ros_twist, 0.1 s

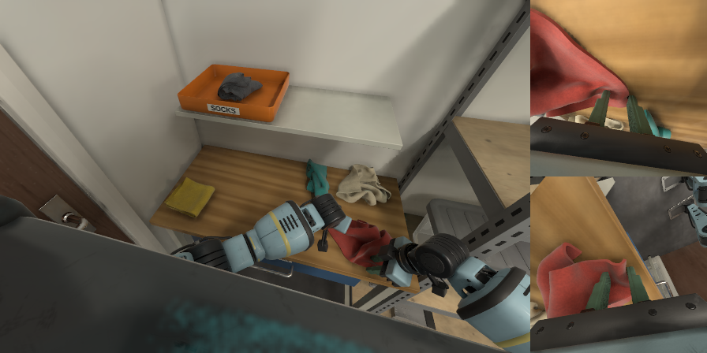R 391 -223 816, 19 29 -94, -94 32 -9, 29. L 505 -101 817, 45 -24 -86, 35 93 -8, 29. Base. Head 15 47. Camera 84 21 1443, 66 18 -73, 26 -97 0

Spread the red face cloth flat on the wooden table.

right_twist: {linear: {x: 0.011, y: 0.002, z: 0.000}, angular: {x: 0.06, y: -0.02, z: 0.00}}
right_gripper: {position: 0.026}
left_twist: {linear: {x: -0.009, y: -0.005, z: 0.000}, angular: {x: 0.00, y: 0.00, z: 0.00}}
left_gripper: {position: 0.026}
cmd_vel: {linear: {x: 0.000, y: 0.000}, angular: {z: 0.00}}
head: {pan: 0.00, tilt: 0.00}
